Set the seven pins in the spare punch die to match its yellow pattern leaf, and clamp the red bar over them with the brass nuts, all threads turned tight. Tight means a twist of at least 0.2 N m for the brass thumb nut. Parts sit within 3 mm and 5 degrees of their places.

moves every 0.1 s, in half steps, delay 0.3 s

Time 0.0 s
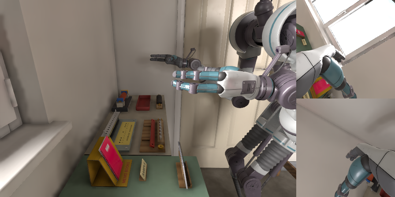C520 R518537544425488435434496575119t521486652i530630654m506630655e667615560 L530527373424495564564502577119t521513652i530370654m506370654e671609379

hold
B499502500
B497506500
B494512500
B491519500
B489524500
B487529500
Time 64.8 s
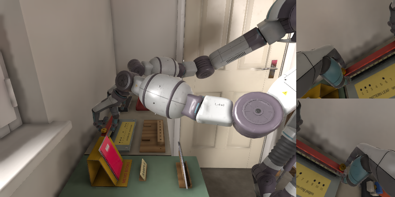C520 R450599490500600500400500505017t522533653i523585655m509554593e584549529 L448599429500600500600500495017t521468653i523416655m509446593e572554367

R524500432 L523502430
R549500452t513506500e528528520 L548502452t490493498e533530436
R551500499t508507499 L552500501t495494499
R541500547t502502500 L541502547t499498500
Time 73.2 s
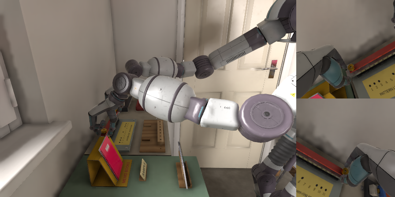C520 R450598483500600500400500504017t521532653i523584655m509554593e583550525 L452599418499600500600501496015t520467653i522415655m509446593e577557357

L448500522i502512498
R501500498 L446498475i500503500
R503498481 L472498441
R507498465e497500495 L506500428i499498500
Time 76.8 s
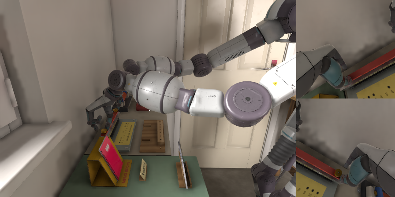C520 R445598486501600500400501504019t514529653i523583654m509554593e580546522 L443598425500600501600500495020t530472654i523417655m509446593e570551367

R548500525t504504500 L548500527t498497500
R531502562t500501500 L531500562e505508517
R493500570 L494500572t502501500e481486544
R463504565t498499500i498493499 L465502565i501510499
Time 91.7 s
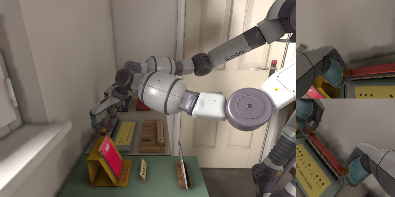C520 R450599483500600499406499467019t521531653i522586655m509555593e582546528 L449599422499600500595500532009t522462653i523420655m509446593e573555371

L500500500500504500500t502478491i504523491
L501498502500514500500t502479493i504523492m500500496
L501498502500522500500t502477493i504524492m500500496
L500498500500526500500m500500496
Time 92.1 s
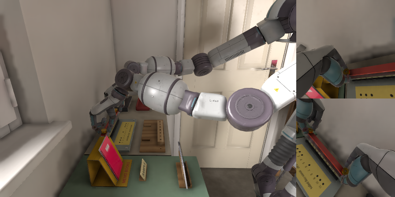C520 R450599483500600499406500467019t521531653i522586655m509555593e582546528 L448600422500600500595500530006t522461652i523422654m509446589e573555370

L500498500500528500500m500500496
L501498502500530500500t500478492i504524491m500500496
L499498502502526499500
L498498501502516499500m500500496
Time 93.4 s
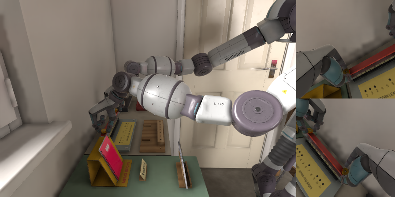C520 R450599483500600499406499467019t521531653i522586655m509555593e582546529 L448599422500600500600500493007t525461653i523422654m509444578e574555362

hold
Lt496477492
L501498502500502500500
L501500502500512500500e495492489
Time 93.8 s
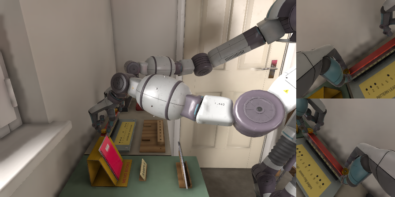C520 R450599483500600499406499467019t521531653i522586655m509555593e582546529 L448599422500600500599500487007t525461653i523422654m509444578e574554361

L501500502500522500500
L500498500500518500500
hold
Lt495477492i505525491
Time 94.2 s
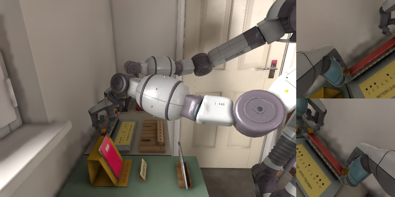C520 R450599483500600499406499467019t521531653i522586655m509555593e582546529 L448599422500600500598500481007t525461653i523422654m509444578e573553360

hold
L501500502500504500500
L501500502500510500500
L501498502500516500500
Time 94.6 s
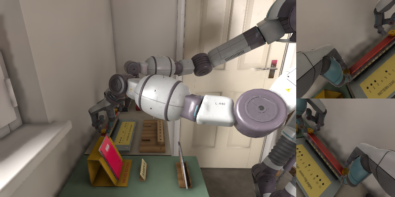C520 R450599483500600499406499467019t521531653i522586655m509555593e582546529 L448599422500600500597500477007t525461653i524422654m509444578e573553359

hold
hold
hold
Lt501477492i501521492
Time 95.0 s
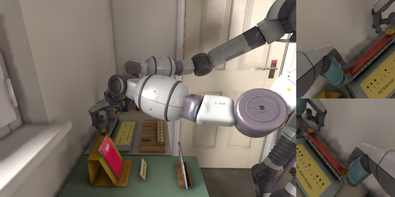C520 R450599483500600499405499467019t521531653i522586655m509555593e582546529 L448599423499600500595501470006t523461653i526423654m509444578e573553359

L496498491500504500500
L496500491500516500500
L496500491500530500500
L496498491500536500500
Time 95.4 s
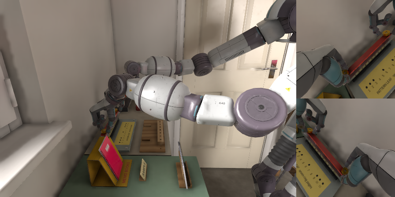C520 R450599483500600499405499467019t521531653i522586655m509555593e582546529 L449599423499600500595501469005t520461652i526425654m509444578e573553359

L496500491500534500500
L496500491500522500500
hold
L496500493
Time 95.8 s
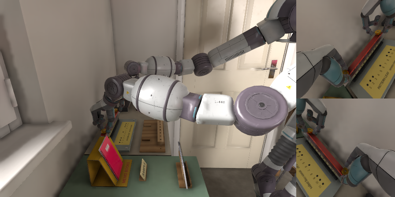C520 R450599483500600499406499467019t521531653i522586655m509555593e582546529 L448599423499600501586501449006t523461653i525425654m509444578e571550358

hold
L496500493498502499500
L496500493498510499500
L496500493499518498500
L497500495500514500500
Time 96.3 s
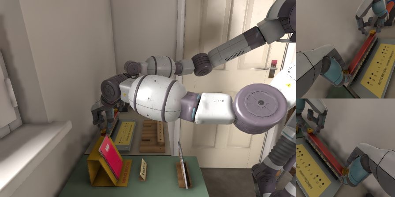C520 R450599483500600499406499467019t521531653i522586655m509555593e582546529 L448599423499600501583501444006t525461653i524424654m509444578e571549358

hold
Lt493476492i504522491
L497500495499502498500
hold
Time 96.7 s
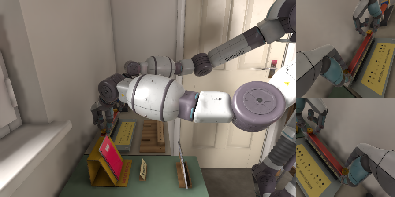C520 R450599483500600499406499467019t521531653i522586655m509555593e582546529 L448599423499600500578501438007t527462653i524424654m509444578e570548358

L500500500500500500500t492477491i504523491
hold
hold
hold
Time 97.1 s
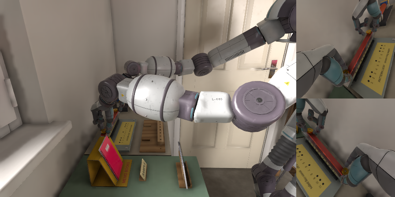C520 R450599483500600499406499467019t521531653i522586655m509555593e582546529 L448599423500600500578501438007t526462653i524424654m509444578e570548358

L500500500500500500500
hold
Lt491477492
hold
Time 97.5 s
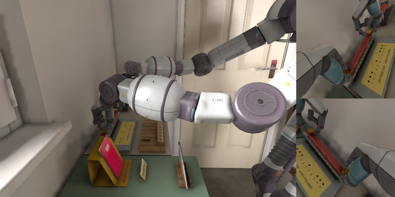C520 R450599483500600499406499467019t521531653i522586655m509555593e582546529 L448599423499600500579501439007t526462653i524424654m509444578e571549358

Lt495479493i504522491
L498500499499504498500t496489497i502511497
L497500495t501500500i500499500
L496500493499506496500
Lt500500499
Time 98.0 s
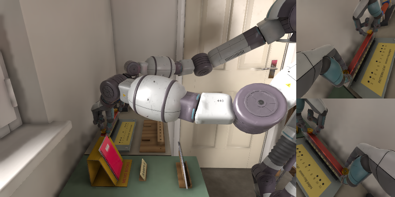C520 R450599483500600499406499467019t521531653i522586655m509555593e582546529 L448599423498600500579501439007t526462653i524424654m509444578e570549358

Lt499500500i500499500
Lt498501500i500499500
Lt497505500i499494500m500500502
Lt496506500i499493500m500501507
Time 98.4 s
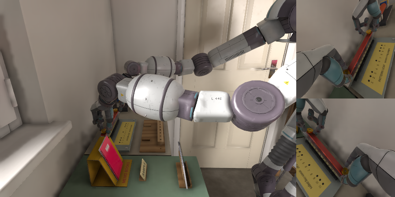C520 R450599483500600499406499467019t521531653i522586655m509555593e582546529 L448599423500600500578500437010t527464653i524422654m509444578e569547359

Lt496505500i499493500
Lt497500500i500498500m500500507
R500488500t500497500i500503500 L500486500t498502500i499497500m499500507
R501472502 L500462500t499503500m499500507
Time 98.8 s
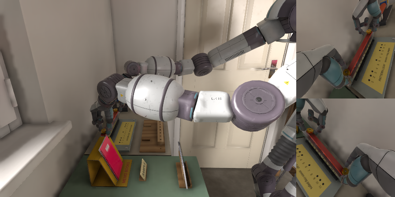C520 R450599483500600499406499467019t521531653i522586655m509555593e582546529 L448599422500600500578500437019t523469653i523415655m509446584e569547359

R505450505 L509442496504494499500m500500503
R515436509496504499500 L528438489512486497500i500499500m500500502
R533440514487510497500 L544448478517478494500m500500502
R551456520480516495500 L551462472518472491500
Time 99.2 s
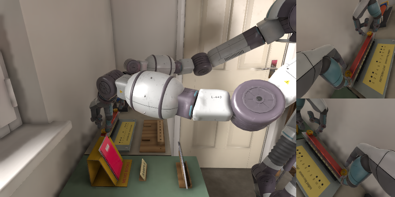C520 R450593483499600499406499467023t521528653i523588655m509555593e582545530 L448592422500600501579500439022t521472653i522412655m508446591e569546356

R562472525476520496500 L555474473520470491500m500500501
R565474528476522496500 L557478475523470492500
R565474528476522494500 L556476471523468492500
R566472524474520494500 L556474471522468490500
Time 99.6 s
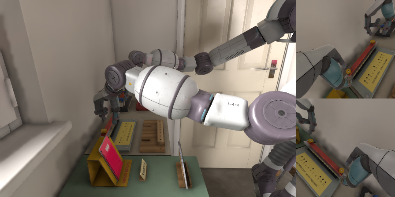C520 R460583486500599487402498478024t521528653i522588655m509555593e590548540 L459583417503599515589503455023t521472653i522411655m508446593e578553345

R566476522474520494500e563520552 L558476470522468490500
R564478525476520494500 L559480472520470491500e553532459
R554480523480518495500 L550482477518474491500
R539484517485512498500 L539486482514480492500
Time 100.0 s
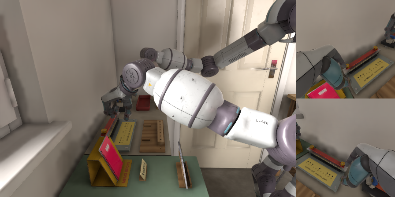C520 R474577491500595469400498494024t521528653i522588655m509555593e604554552 L471577412503595532598504479023t521473653i522411655m509446593e590562335

R523492508491506498500 L522494488509488496500
R507500504495502497500
L498500501
R498502499 L498500501499500498500
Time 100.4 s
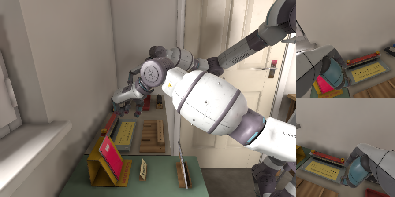C520 R483574494497591458400499505024t521528653i522588655m509555593e613557558 L480574408501591542600501495023t521473653i522411655m509446593e598567330

hold
hold
hold
hold
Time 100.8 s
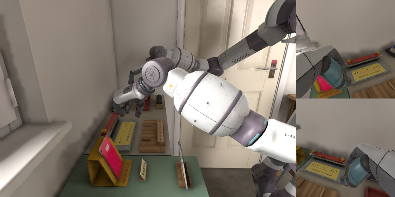C520 R483574494498590457400500505024t521528653i522588655m509555593e613557558 L480574408502590543600500495023t521473653i522411655m509446593e598567330

R499500498
L499500498
R500498500
hold
hold
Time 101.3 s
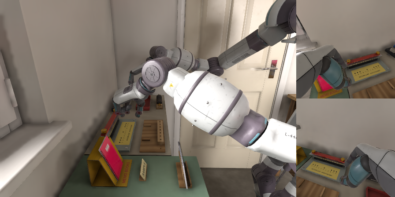C520 R483574494498590457400500505024t521528653i522588655m509555593e613557558 L480574408502590543600500495023t521473653i522411655m509446593e598567330

hold
hold
hold
hold
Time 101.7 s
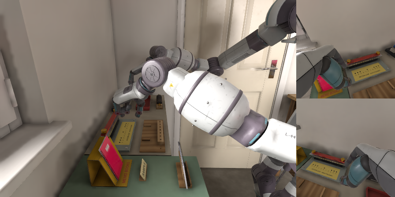C520 R483573494498590457400500505024t521528653i522588655m509555593e613557558 L480574408502590543600500495023t521473653i522411655m509446593e598567330

hold
hold
hold
hold
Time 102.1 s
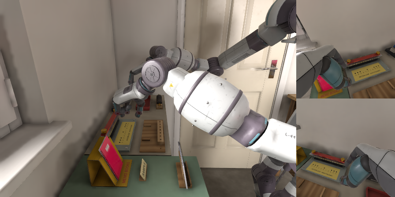C520 R483573494498590457400500505024t521528653i522588655m509555593e613557558 L480574408502590543600500495023t521473653i522411655m509446593e598567330

hold
hold
hold
hold
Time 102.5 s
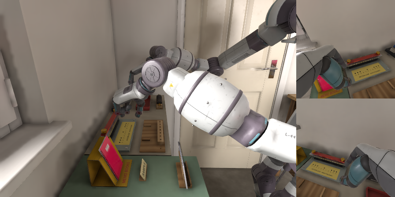C520 R483573494498590457400500505024t521528653i522588655m509555593e613557558 L480574408502590543600500495023t521473653i522411655m509446593e598567330

done
